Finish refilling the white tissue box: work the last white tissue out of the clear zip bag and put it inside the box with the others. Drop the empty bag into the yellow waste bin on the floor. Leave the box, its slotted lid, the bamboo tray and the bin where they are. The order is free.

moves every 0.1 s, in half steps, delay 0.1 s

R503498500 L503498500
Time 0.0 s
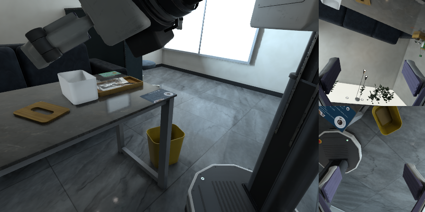C526 R526507494500600500499500600096e585425540 L472505309424539552456526414096e547416259

R503502500 L503502500
R503510500e496506498 L502508499e495510504
R504520499e499520498 L502520499e497522502
R504530499e499530498 L502530499e498534501
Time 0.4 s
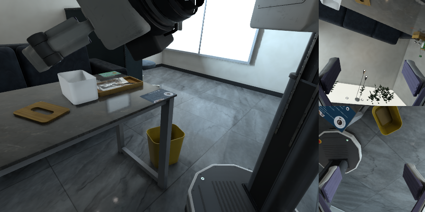C526 R526509494500600500499500600096e585427540 L472507309424539552456526414096e547418260

R503540500e498536497 L503540500e497542502
R503550500e496544498 L504550499e494550505
R503558500e493546498 L503558500e488554507
R503556500e493544498 L502556499e488552507
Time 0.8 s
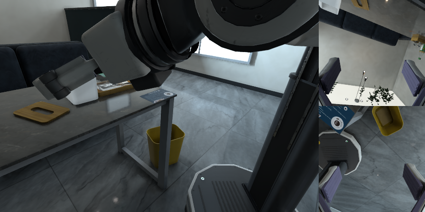C526 R526519494500600500499500600096e584436540 L472517310424539552456527414096e546427260

R503550500e496542498 L502550499e491550504
R503544500e498542497 L502544499e495546504
R506544501e499542498 L504544499e497546502
R506542501e498540497 L504542499e497544502
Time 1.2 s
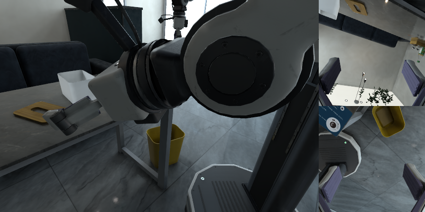C526 R526528494500600500499500600096e584444540 L472525310424539552456526414096e546435260

R503542500e496536498 L502544499e495544504
R503544500e495538496 L502546499e494546505
R503542500e498538497 L502544499e495544504
R503540500e498538497 L503538500e498542501
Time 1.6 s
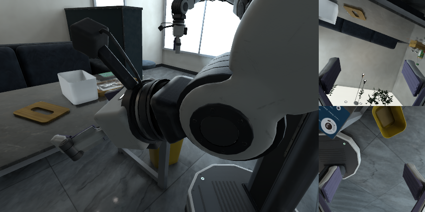C526 R526538494500600500499500600096e584455540 L472536309424539552456527414096e545446260

R503540500e498538497 L503540500e500544503
R503546500e496542498 L503546500e495548504
R503546500e496542498 L502546499e495548504
R503546500e496542498 L502546499e495546504
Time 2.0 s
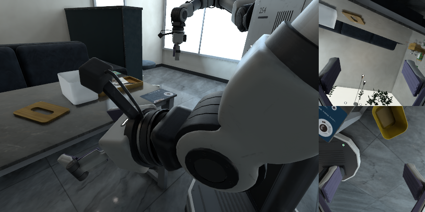C526 R526547494500600500499500600096e584464540 L472545310424539552456527414096e546455260

R503542500e498540497 L502542499e497544502
R503542500e498540497 L503544500e497546502
R503544500e498542497 L502544499e497546502
R503542500e499542498 L502542499e498546501
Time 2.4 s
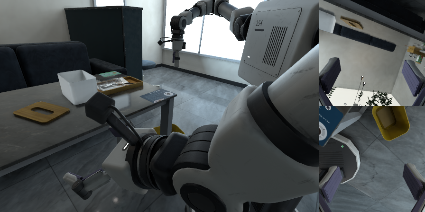C526 R526556494500600500499500600096e584473540 L472554310424539552456526414096e546464260

R503534500e500538497 L502534499e504540499
R503524500e500528497 L503524500e504530499
R503512500 L503512500
hold
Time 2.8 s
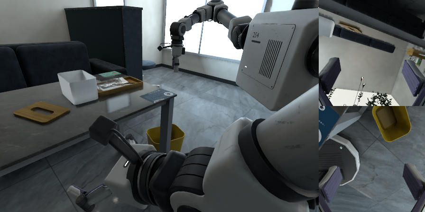C526 R526561494500600500499500600096e585480540 L472559310424539552456526414096e547471260

hold
hold
hold
R469500498502490503500
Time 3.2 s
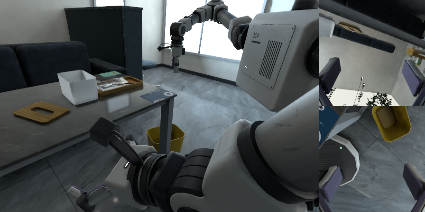C526 R526562494500600500499500600096e585480539 L472560310424539552456526414096e547470260

R432500496505482506500
R401500492507474510495
R389498489507470512500
R383498491505468514493
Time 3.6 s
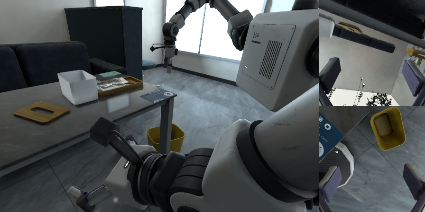C526 R512562494497600503486496599096e569459525 L471560309424539551456527414096e546470260

R381500492505468514500
R381500492506468515500
R381500492506468515500
R378498492506468515493
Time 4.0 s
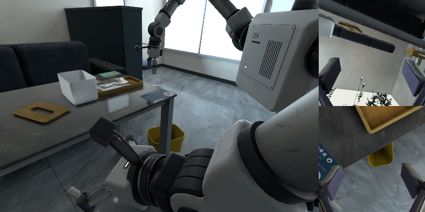C526 R489562492488599506466490593089e548449503 L472560310424539551456526414096e547470260

R378500492506468515500
R380500490506468515500
R381500492506468515500
R382500494508468514496
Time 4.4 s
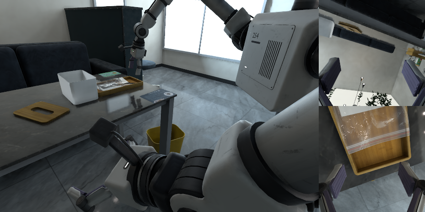C526 R462563490478597507446481582084e530454485 L472560309424539552456527414096e547470260

R381500492508468514500
R406498491504474512500
R451498495502486509500
hold
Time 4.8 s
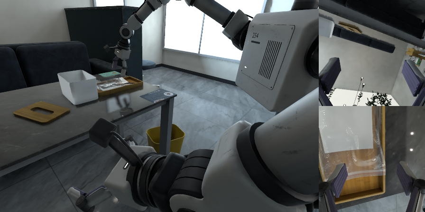C526 R444563488471596507434476571080e522462479 L471560309424539552456527414096e547470259

hold
R502498503
R500504503500500500500
R494532502502502493500
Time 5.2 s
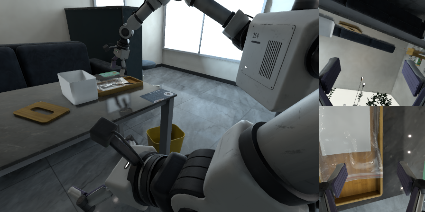C526 R443563488470595507434474571080e522462479 L472560309424539552456527414096e547471259

R488560501504502489500
R487566502504502489500
R493554500
R500538500 L503496500
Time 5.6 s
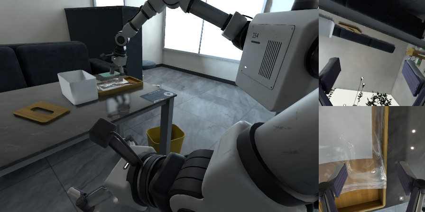C526 R440575488477597509433477571080e515473476 L471560309424539552456527414096e547471259

R503528500500500500500
R503516500
hold
hold
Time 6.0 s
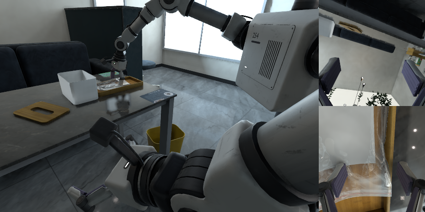C526 R441579488477597509433478571080e514476475 L472559309424539552456527414096e547470259

hold
hold
hold
R504498499501500502500
R508498497502500503492
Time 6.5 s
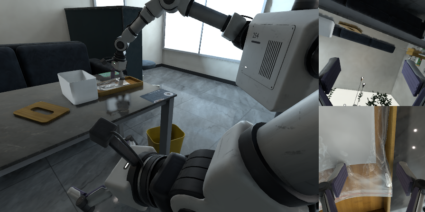C526 R441579488477597509433478571080e514476475 L472560309424539552456527414096e547471259

R509496496
R511496494502500503489
R508498494504500505500
R510500493504500505490
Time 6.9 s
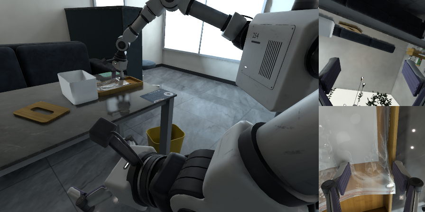C526 R442578487475596510433475570066e515474475 L472560309424539552456527414096e547471259

R510500493505500504490
R510500493505500504500
R506500495
R504500499
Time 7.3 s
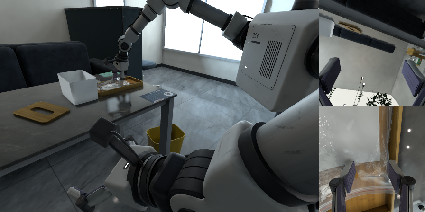C526 R443578486473595514434471570055e515471473 L472560309424539552456527414096e547471259

hold
R504500502500500500495
hold
R501500502
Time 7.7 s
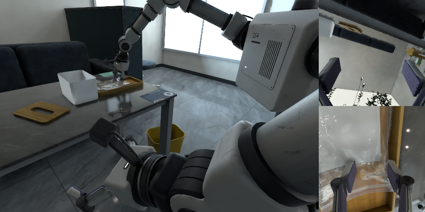C526 R444577486472595514434471569050e516471473 L472560309424539552456527414096e547471259

hold
hold
hold
R504500499502500503500
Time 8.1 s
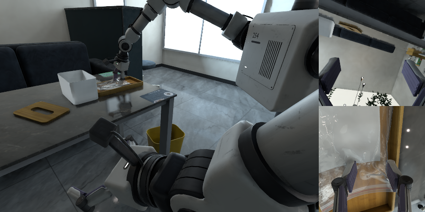C526 R444577486472595514434471569051e516471473 L472560309424539552456527414096e547471259

R508500497504500505492
R510500493505500506500
R510500493506500505490
R510500493506500505493
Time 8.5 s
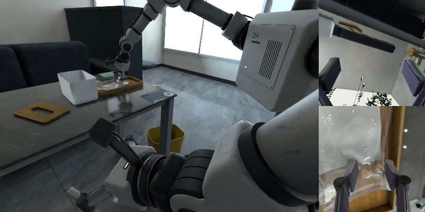C526 R444577485470594516435468569043e516470472 L472560309424539552456527414096e547471259

R510502493508500507490
R508502494508500507500
R508502494506500508500
R508502497
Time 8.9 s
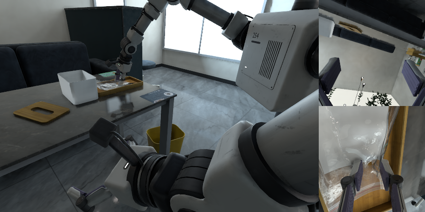C526 R446577483466592521436462567031e516468470 L472560309424539552456527414096e547471259

hold
hold
R501500502500500500490
R501500502500500500490
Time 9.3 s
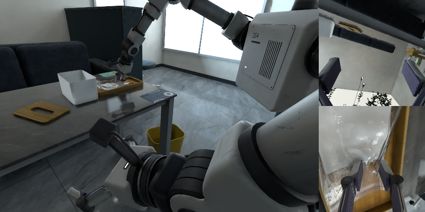C526 R446577483464591522437459566030e516467469 L472560309424539552456527414096e547471259

hold
hold
hold
R504500502
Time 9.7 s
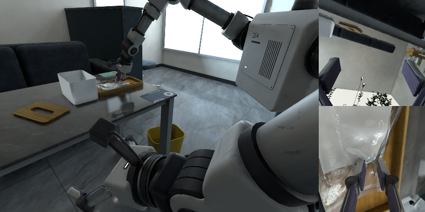C526 R446577483464591522437459566021e516467469 L472560309424539552456527414096e547471259

hold
hold
hold
hold
